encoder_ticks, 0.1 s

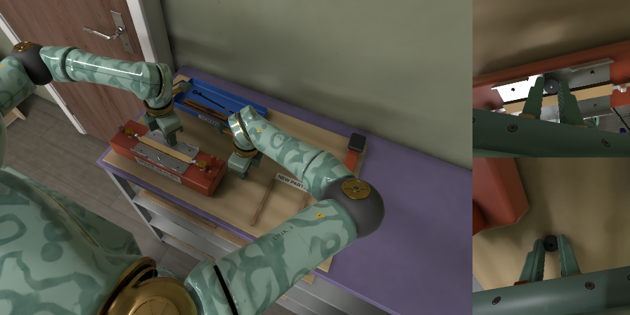R joints 98 38 -108 103 -120 87 -49, 471 -174 27, -1 0 -100, 100 -1 -1, 20. L joints 90 20 -86 103 120 -114 -88, 439 42 95, 0 0 -100, -46 -89 0, 21. Torso joints 315. Base. Camera 101 -322 739, 48 23 -85, 44 -90 1
3159,2479,822,3222,688,3034,1496,20,3068,2279,1070,3216,3417,754,1049,21,315,0,0,2048

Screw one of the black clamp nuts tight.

3159,2478,822,3221,687,3034,1497,0,3026,2275,1118,3216,3418,692,747,0,316,0,0,2048
